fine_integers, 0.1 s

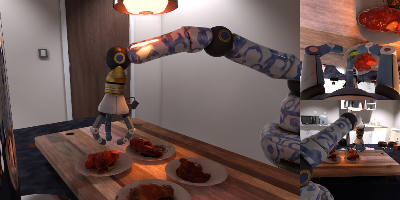R 646 -304 128, 14 1 -99, 30 95 5, 38, tips 0 -27 132, 23 14 132, -23 14 132. Camera 956 288 377, -60 -78 -18, -79 61 0
64592,-30424,12797,4646,29675,456,3830,0,-2723,13206,2346,1356,13225,-2343,1366,13245

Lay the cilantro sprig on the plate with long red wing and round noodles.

61085,-33844,13691,6592,29523,518,4022,0,-2771,13211,2419,1412,13222,-2404,1419,13241
